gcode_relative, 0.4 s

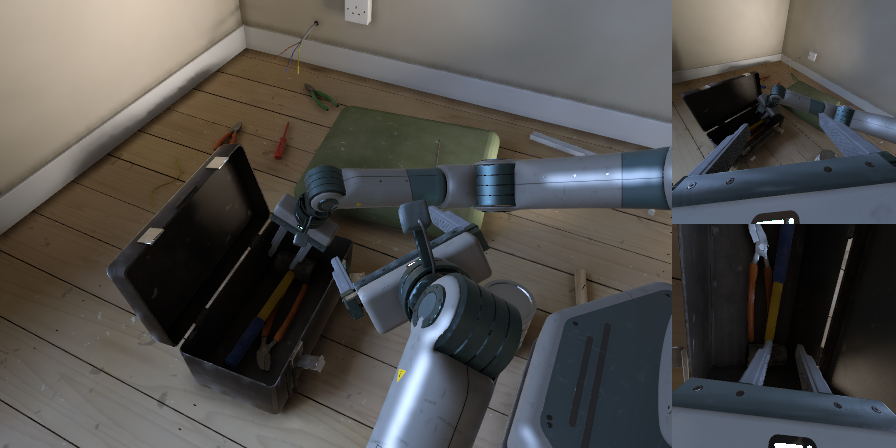R 821 -118 117, 42 3 -91, 91 8 42, 44. L 501 98 516, 53 -68 -50, -63 -71 31, 128. Camera 337 553 1023, 33 -63 -70, -89 -45 -1

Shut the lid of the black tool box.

T1 G91 G1 X16.1 Y-27.2 Z86.7 A0.5 B-6.8 C-0.1 S64.9
